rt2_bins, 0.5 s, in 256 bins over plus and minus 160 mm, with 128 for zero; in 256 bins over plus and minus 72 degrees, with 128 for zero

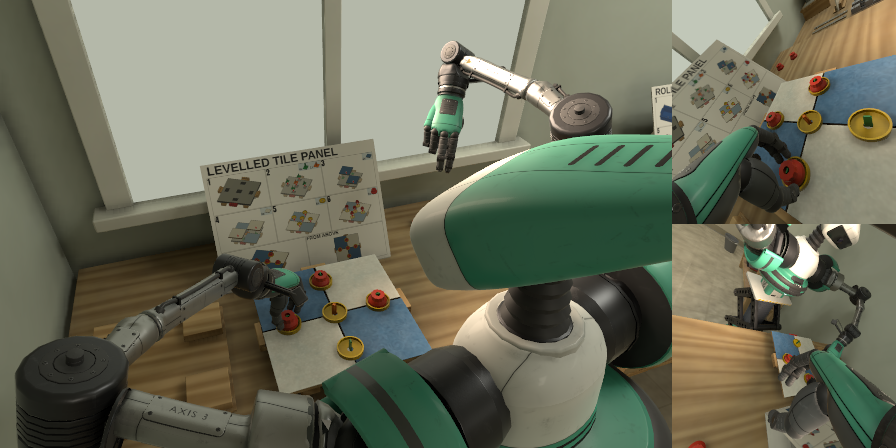R 512 -342 276, 1 0 -100, -63 78 0, 42, tips 15 18 124, 23 75 125, 6 75 125, -10 40 66, -22 39 59. L 463 102 86, 0 0 -100, -51 86 0, 36, tips 15 -21 125, 24 -72 126, 7 -72 126, -10 -41 66, -22 -40 59. Base. Camera -136 375 798, 67 -44 -60, -55 -84 0

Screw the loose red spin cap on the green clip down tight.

0 128 128 128 128 128 128 144 128 128 128 128 128 128 128 128 128 128 128 128 128 128 128 129 128 129 127 128 203 158 128 128 128 128 128 128 128 128 128 128 128 128 128 129 129 128 128 128
